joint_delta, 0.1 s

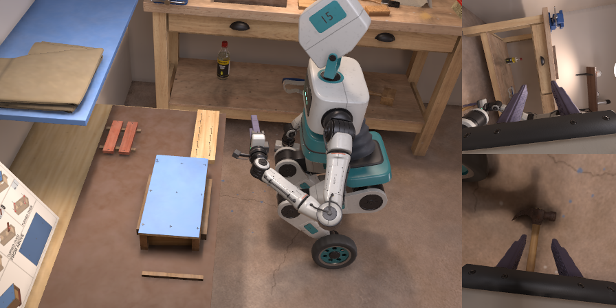R joints -27 32 -20 74 -153 40 -69, 123 -371 100, -1 0 -100, 99 -15 -1, 60. L joints 8 61 -19 125 142 -45 12, 352 73 730, 9 -100 0, 0 0 100, 57. Torso joints 22. Base. Camera 477 1669 1974, -2 -75 -66, -100 -3 6

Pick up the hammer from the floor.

R540470475398511442468493 L500500500500500500499500 B500500500
